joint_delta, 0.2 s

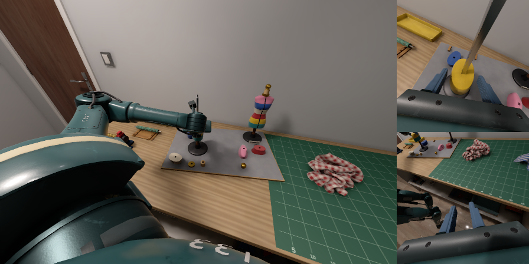R joints 39 104 -58 77 -24 77 81, 356 -541 204, 39 66 -65, 86 -50 0, 29. L joints 82 73 -95 124 -149 86 99, 477 402 156, 58 50 -64, 65 -76 0, 69. Torso joints 403. Base. Head 42 37. Camera 95 58 525, 60 53 -60, 66 -75 0

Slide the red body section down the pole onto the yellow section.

R500498501499499500501500 L530471510542533573518521 B500500500
